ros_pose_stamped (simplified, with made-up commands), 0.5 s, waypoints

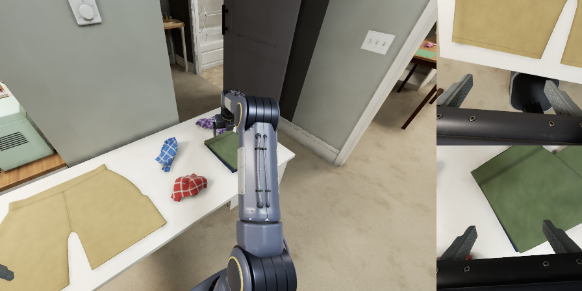R 547 -589 973, 20 -13 -97, -52 -86 1, 101. L 496 290 1006, 0 0 -100, 0 -100 0, 110. Base. Head -43 43. Camera 34 -57 1586, 53 -50 -68, -68 -73 0
right_pose: {position: {x: 0.5467, y: -0.5888, z: 0.9732}, orientation: {x: 0.956, y: -0.266, z: 0.116, w: 0.035}}
right_gripper: {position: 0.1010}
left_pose: {position: {x: 0.4957, y: 0.2898, z: 1.0064}, orientation: {x: -1.000, y: 0.000, z: 0.001, w: 0.000}}
left_gripper: {position: 0.1100}
base: {forward: 0.0000, left: 0.0000, turn_left: 0.000}
head: {pan: -0.751, tilt: 0.751}

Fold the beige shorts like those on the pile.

right_pose: {position: {x: 0.5362, y: -0.4654, z: 0.9754}, orientation: {x: 0.978, y: -0.176, z: 0.108, w: 0.023}}
right_gripper: {position: 0.0925}
left_pose: {position: {x: 0.4958, y: 0.2896, z: 1.0064}, orientation: {x: -1.000, y: 0.000, z: 0.000, w: 0.000}}
